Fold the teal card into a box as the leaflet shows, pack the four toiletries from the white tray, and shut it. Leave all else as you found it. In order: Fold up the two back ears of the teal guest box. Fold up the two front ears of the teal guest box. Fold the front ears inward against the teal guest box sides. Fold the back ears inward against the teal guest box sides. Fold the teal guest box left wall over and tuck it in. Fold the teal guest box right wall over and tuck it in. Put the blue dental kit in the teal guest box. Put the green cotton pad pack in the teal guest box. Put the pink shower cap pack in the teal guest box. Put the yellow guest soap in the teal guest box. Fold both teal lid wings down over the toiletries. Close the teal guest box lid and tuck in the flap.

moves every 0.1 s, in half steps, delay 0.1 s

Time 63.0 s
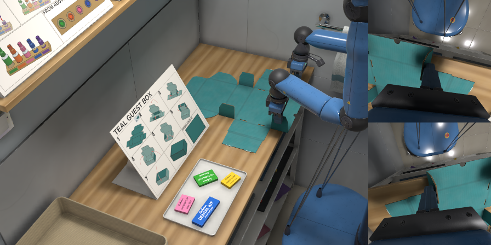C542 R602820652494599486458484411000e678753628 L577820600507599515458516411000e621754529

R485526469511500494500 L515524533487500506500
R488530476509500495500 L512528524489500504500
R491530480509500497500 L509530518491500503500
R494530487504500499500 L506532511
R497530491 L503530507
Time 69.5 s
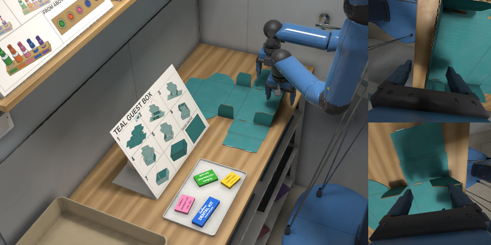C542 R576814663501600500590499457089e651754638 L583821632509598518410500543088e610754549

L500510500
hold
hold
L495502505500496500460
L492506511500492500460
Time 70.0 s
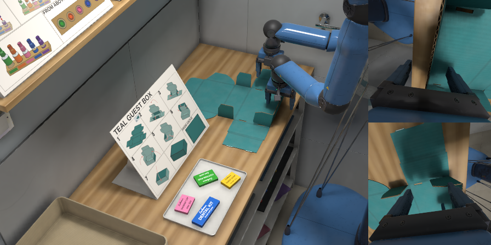C542 R576814663501600500590499457088e651754638 L583825632509598518410500543088e610754549

L495504507500494500460
hold
R500504500 L500500502500500500460
L500500502500500500460
R502502500 L500500500500500500460
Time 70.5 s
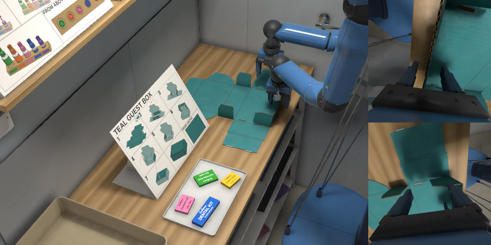C542 R576814663501600500590499457089e651754638 L582826633508598519408500539050e609754551

R498498502 L500500500500500500460
R480488509502496502500 L500500500500500500460
R456480520502492502500 L498500500500500500469
R428486531503494507500
R407496540504498511500
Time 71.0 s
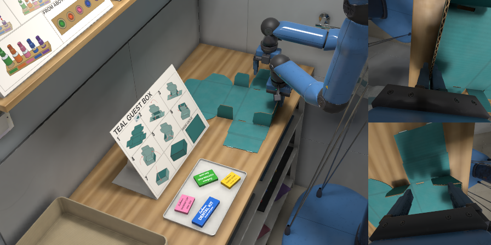C542 R573812664500600501591500459088e647753640 L582826634508598519408500539010e609754550

R405510540506500513500
R416522535506500513500
R448542522504500511500
R480554509503500509500
R498538502
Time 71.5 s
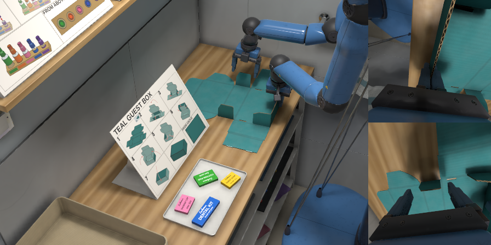C542 R550816675490599505591511461088e631748646 L582826633508598519408500539007e609754550

R502514500502500502500
hold
R500500498
hold
hold
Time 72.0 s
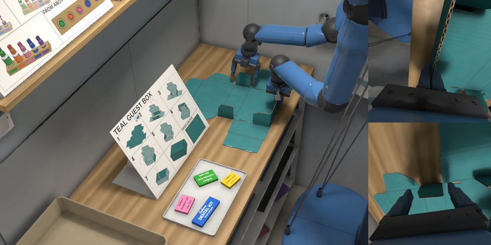C542 R549821675488599506591513461088e631749646 L582826633507598519408499539007e609754550

hold
R500502500
hold
hold
hold
R500514500500498502500
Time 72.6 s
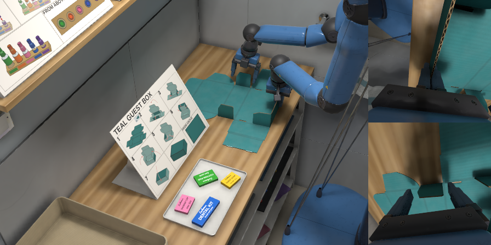C542 R549821675488599506591513461088e631748646 L582826633508598519408499539007e609754550

R500530498
R503532496500500502500
R505524497
R511512494
R515498492500500498500
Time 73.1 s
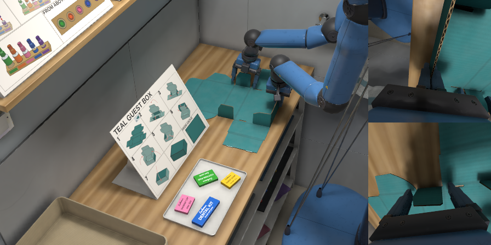C542 R550828674487599506591514461088e631748646 L582826633508598519408500539007e609754550

R517486493499500496500
R519478493497500493500
R522472491497500493500
R524472492497500493500
R526474490497500491500
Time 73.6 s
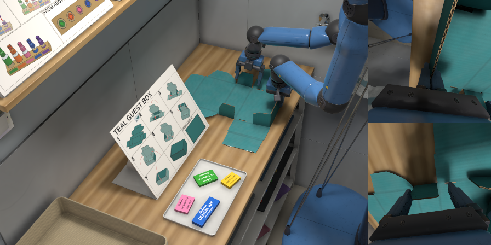C542 R554822672490599504592511461089e634750644 L582826633509598519409500540007e609754550

R530476486496500489500
R535478485496500489500
R539484486496500489500
R543490482494500487500
R545496481494500487500
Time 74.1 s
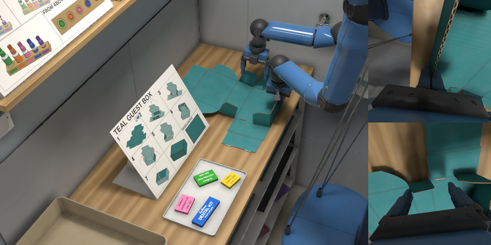C542 R561814669495600502592505461090e638751643 L583826633509598518409501541007e609754550

R547504481494500485500
R547508481492500485500
R547516481492500485500
R545522483492500485500
R539528486
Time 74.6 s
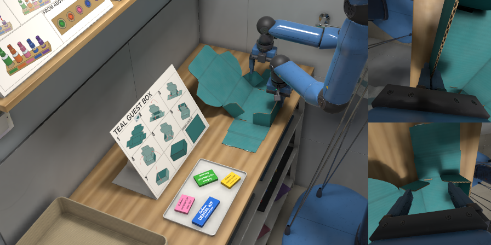C542 R570811665500600500592500461089e645753641 L583826633509598519409500541007e609754550

R532530489
R522534491495500491500
R513536496497500493500
R508536499496500497500
R506538499496500497500
